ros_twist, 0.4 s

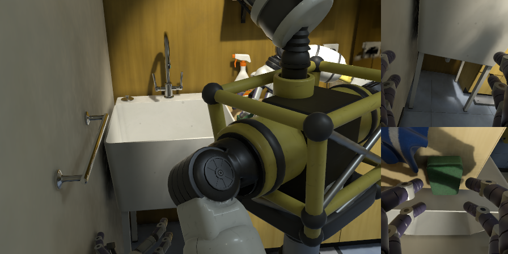R 637 -415 856, 25 48 -84, -89 47 0, 88, tips 29 -57 234, 29 57 235, -29 57 235, -29 -57 235. L 454 316 626, 75 -66 -7, -62 -74 25, 202, tips 29 117 235, 29 -117 234, -29 -117 234, -29 117 234. Camera -490 784 1474, 73 -56 -39, -62 -78 -3

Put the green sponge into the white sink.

right_twist: {linear: {x: 0.000, y: -0.001, z: -0.022}, angular: {x: 0.00, y: 0.00, z: 0.00}}
right_gripper: {position: 0.088}
right_thumb: {thumb_x: 0.000, thumb_y: 0.000, thumb_z: 0.000}
right_index: {index_x: 0.000, index_y: 0.000, index_z: 0.000}
right_middle: {middle_x: 0.000, middle_y: 0.000, middle_z: 0.000}
right_ring: {ring_x: 0.000, ring_y: 0.000, ring_z: 0.000}
left_twist: {linear: {x: 0.000, y: 0.000, z: 0.000}, angular: {x: 0.00, y: 0.00, z: 0.00}}
left_gripper: {position: 0.202}
left_thumb: {thumb_x: 0.000, thumb_y: 0.000, thumb_z: 0.000}
left_index: {index_x: 0.000, index_y: 0.000, index_z: 0.000}
left_middle: {middle_x: 0.000, middle_y: 0.000, middle_z: 0.000}
left_ring: {ring_x: 0.000, ring_y: 0.000, ring_z: 0.000}
